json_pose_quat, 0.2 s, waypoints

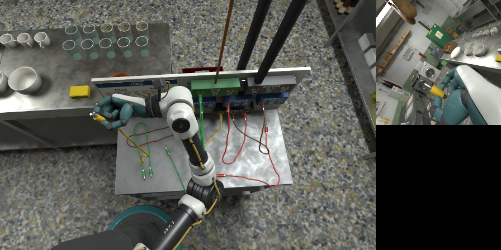R 404 -193 1445, -52 86 -2, 85 51 -12, 2, tips 19 35 104, 18 60 109, 7 46 62, -10 43 55, -22 42 51. Base. Camera 137 -375 2003, 35 -8 -93, -23 -97 -1
{"arm": {"position": [0.404, -0.193, 1.445], "rotation": [0.628, -0.390, -0.601, -0.306], "gripper": 0.002, "thumb": [0.019, 0.035, 0.104], "index": [0.018, 0.060, 0.109], "middle": [0.007, 0.046, 0.062], "ring": [-0.010, 0.043, 0.055], "little": [-0.022, 0.042, 0.051]}, "base": [0.000, 0.000, 0.000]}

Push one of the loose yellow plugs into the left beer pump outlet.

{"arm": {"gripper": 0.000, "thumb": [0.019, 0.043, 0.101], "index": [0.020, 0.050, 0.104], "ring": [-0.010, 0.044, 0.056]}}
